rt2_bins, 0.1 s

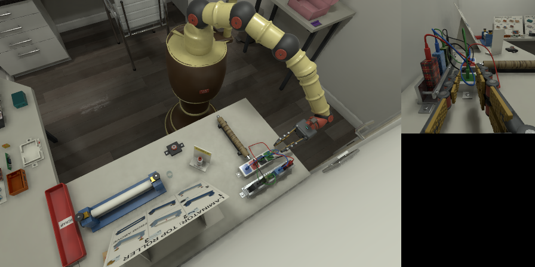R 684 247 889, 30 -95 -12, -95 -30 2, 30. Base. Camera 966 -273 1757, -45 16 -88, 27 96 4

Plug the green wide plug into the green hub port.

0 122 130 134 130 135 140 198 128 128 128
